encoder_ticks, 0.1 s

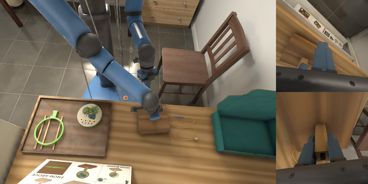R joints -45 45 31 12 -66 -51, 491 251 77, -1 26 -97, -100 -4 0, 27. L joints 2 -27 129 -5 -88 18, 324 242 112, 25 9 -96, -35 94 0, 0. Torso joints 772. Base. Camera 727 65 857, -44 14 -89, 18 98 6
1539,2557,2404,2184,1294,1465,27,2067,1746,3515,1993,1048,2255,0,772,0,0,2048

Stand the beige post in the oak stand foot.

1539,2562,2394,2187,1295,1446,48,2068,1746,3515,1994,1048,2255,1,772,0,0,2048
